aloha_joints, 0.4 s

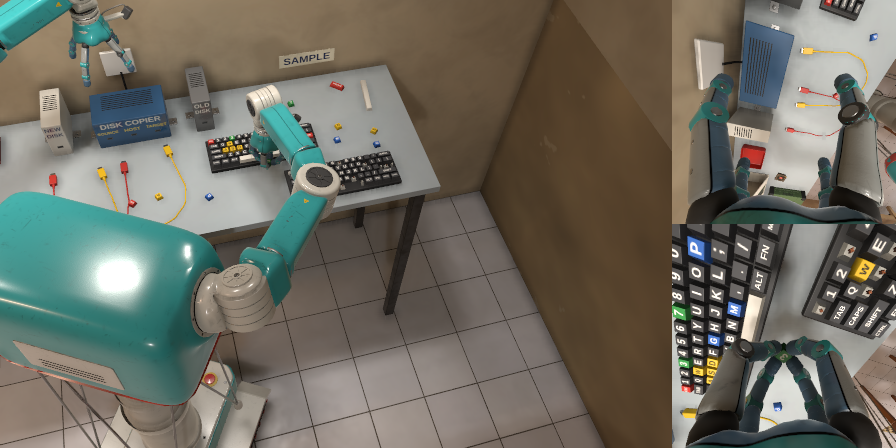R joints 76 27 -64 60 -103 89 41, 574 -136 873, 0 0 -100, -100 -7 0, 12, tips 0 -13 122, 12 0 121, 0 12 121, -13 0 121. L joints 98 51 -68 67 -80 105 -51, 555 255 1121, 0 0 -100, 0 -100 0, 126, tips 0 73 123, 73 0 123, 0 -73 123, -73 0 123. Torso joints 429. Base. Camera -431 -525 2194, 54 11 -83, 26 -97 5
[1.715, 0.890, -1.185, 1.163, -1.403, 1.839, -0.898, 1.00, 0.000, 0.073, 0.123, 0.073, 0.000, 0.123, 0.000, -0.073, 0.123, -0.073, 0.000, 0.123, 1.326, 0.468, -1.119, 1.042, -1.805, 1.551, 0.721, 0.10, 0.000, -0.013, 0.122, 0.012, 0.000, 0.121, 0.000, 0.012, 0.121, -0.013, 0.000, 0.121, 0.429, 0.000, 0.000, 0.000]

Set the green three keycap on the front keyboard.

[1.719, 0.890, -1.185, 1.161, -1.402, 1.843, -0.899, 1.00, 0.000, 0.073, 0.123, 0.073, 0.000, 0.123, 0.000, -0.073, 0.123, -0.073, 0.000, 0.123, 1.283, 0.545, -1.038, 0.975, -1.842, 1.571, 1.245, 0.00, 0.000, -0.012, 0.121, 0.010, 0.000, 0.120, 0.000, 0.009, 0.120, -0.010, 0.000, 0.120, 0.428, 0.000, 0.000, 0.000]
